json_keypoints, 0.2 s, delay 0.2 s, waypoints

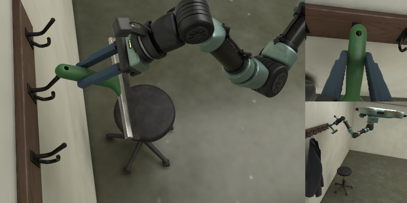R 668 160 1546, 82 -4 -57, -2 -100 3, 29. Camera 627 486 2102, -13 -40 -91, -98 20 6
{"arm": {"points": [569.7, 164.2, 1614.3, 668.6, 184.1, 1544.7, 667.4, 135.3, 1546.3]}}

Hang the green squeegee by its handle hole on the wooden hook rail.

{"arm": {"points": [574.2, 165.8, 1606.4, 672.5, 170.8, 1537.1, 672.1, 150.9, 1538.0]}}
